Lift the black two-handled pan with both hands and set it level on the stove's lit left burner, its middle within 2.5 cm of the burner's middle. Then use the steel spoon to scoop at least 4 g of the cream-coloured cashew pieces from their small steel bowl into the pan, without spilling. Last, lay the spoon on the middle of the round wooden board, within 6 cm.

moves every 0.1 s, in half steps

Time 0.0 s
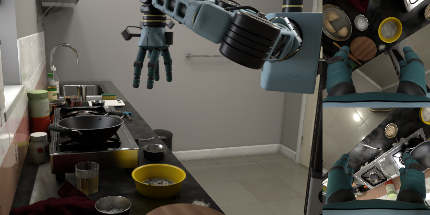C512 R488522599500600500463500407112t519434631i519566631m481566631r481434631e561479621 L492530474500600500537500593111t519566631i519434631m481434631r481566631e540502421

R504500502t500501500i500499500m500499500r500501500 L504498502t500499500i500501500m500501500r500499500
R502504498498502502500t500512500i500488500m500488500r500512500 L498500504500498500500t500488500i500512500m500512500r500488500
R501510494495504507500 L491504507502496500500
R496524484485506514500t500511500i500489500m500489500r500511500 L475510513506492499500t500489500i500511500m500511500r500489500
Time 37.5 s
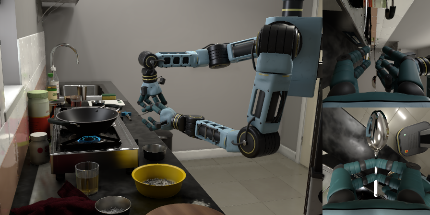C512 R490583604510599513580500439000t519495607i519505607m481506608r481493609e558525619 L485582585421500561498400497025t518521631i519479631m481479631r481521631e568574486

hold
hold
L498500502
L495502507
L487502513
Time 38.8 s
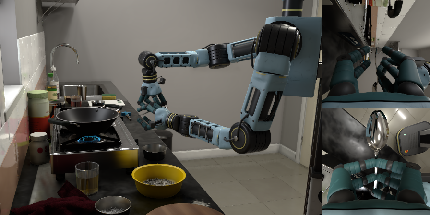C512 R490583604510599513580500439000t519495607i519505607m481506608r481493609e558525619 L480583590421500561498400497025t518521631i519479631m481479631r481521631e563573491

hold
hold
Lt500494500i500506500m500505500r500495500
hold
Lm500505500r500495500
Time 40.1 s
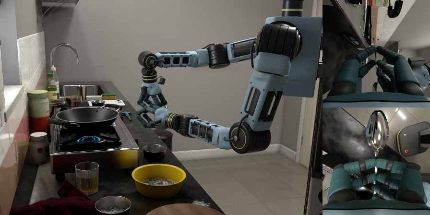C512 R490583604510599514579500439000t519495607i519505607m481506608r481493609e558525619 L480583590421500561498400497000t518508632i519491632m481491632r481508631e563573491

Lt500489494i500515492m500513493r500488494
Lt500481491i500526486m500523486r500478487
Lt500477487i500531479m500530480r500472481
Li500531480m500529481r500473482
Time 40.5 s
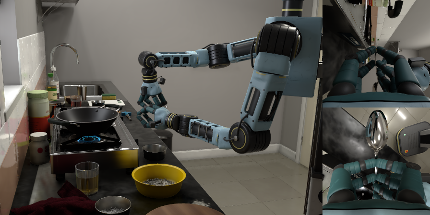C512 R490583604510599514580500439000t519495607i519505607m481506609r481493609e558525619 L480583590421500561498400497000t518505631i519493631m481493631r481506630e563573491

hold
Lt500479488
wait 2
Rt500504501i500492498m500490496r500510496
Rt500487518i500514520m500512518r500488518
Rt500462525i500548526m500547524r500454524
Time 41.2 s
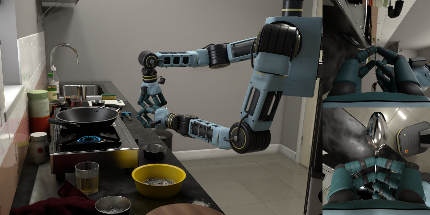C512 R490583604510599513580501439003t519489618i519508617m481508616r481491617e558525619 L480583590421500561498400497000t518506631i519494631m481491631r481504629e563573491

Rt500442519i500560520m500559519r500442519
Ri500552507m500557506r500452508 L502496500500500500500t501479488m500531479r500477485
Ri500529498m500530498r500471498
Rt500491498m500511498
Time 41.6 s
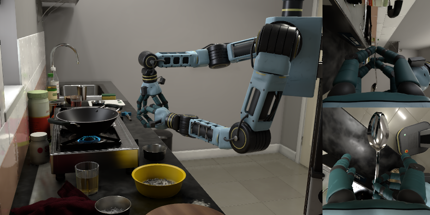C512 R490583604510599513580500439112t519436632i519564632m481566631r481438632e558525619 L480583590421500561498400497000t518505631i519493631m481492631r481504629e563573491

Rt500497499
hold
Rm500499500r500499500
hold
R502496500
R504490500
R504478502
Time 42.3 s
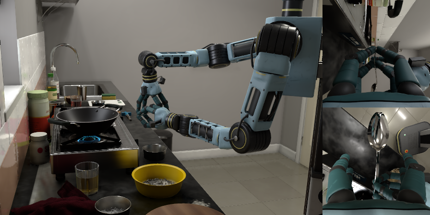C512 R490583604510599513580500439112t519434631i519566631m481566631r481434631e558525619 L480583590421500561498400497000t518505631i519493631m481492631r481504629e563573492

R511468505
R517462512498502502500
R533464523496504504500
R550472535495504507500
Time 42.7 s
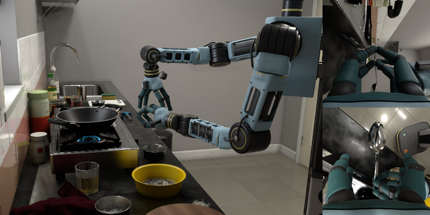C512 R492577606508599513579501439112t519434631i519566631m481566631r481434631e560524624 L480583590421500561498400497000t518505631i519493631m481492631r481504629e563573491

R565482545491504509500 L503496494
R576490552491506509500 L502492482
R576498546489508511500 L500484462
R570504531485508514500 L497474440i500531479r500477486
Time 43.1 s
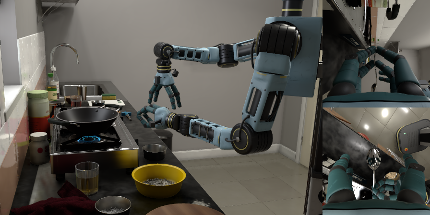C512 R503575614503600508577503436112t519434631i519566631m481566631r481434631e573526638 L480582588421500561498400497000t518505631i519493631m481492631r481504629e565573490

R553510502482510518500 L499462420
R535516468480512522500 L502450405502496502500
R517522440477516525500 L505440397502494502500
R507528421475516527500 L508432392500492502500
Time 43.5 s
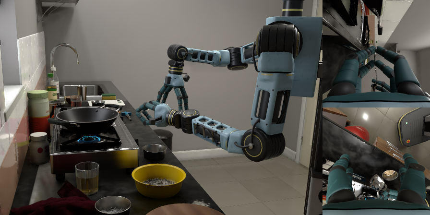C512 R510577613492600498573505432112t519434631i519566631m481566631r481434631e584530645 L480576575420500560498400497000t518505631i519493631m481492631r481504630e570574479

R500530411473516529500 L512428394500492500500
R498530408473516529500 L514426394500490500500
R498532408473516531500 L515428398502490500500
R498532408473516531500 L514432406502490502500
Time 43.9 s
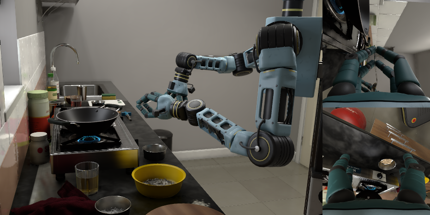C512 R509582598475596485565505424112t519434631i519566631m481566631r481434631e589537645 L481565557417500556498400497000t518505631i519493631m481492631r481504630e569571461

R498534410473516531500 L512442422502492502500
R494534412473516529500 L510456443
R487538423475516529500 L506472463500496500500
R479542434477514527500
